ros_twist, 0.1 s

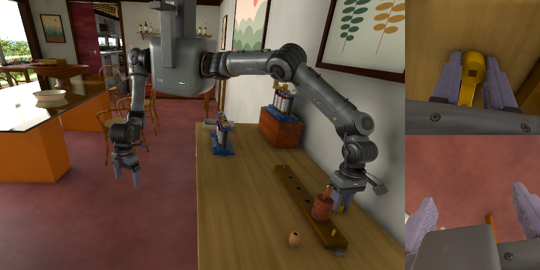R 461 42 783, 0 0 -100, 0 -100 0, 94. L 230 798 817, 0 0 -100, 61 -79 0, 29. Base. Camera 947 637 1303, -81 -43 -40, -48 88 4

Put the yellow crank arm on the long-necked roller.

right_twist: {linear: {x: 0.000, y: 0.000, z: 0.000}, angular: {x: 0.00, y: 0.00, z: 0.00}}
right_gripper: {position: 0.094}
left_twist: {linear: {x: -0.004, y: -0.009, z: 0.127}, angular: {x: 0.00, y: -0.01, z: 0.09}}
left_gripper: {position: 0.017}
cmd_vel: {linear: {x: 0.000, y: 0.000}, angular: {z: 0.00}}
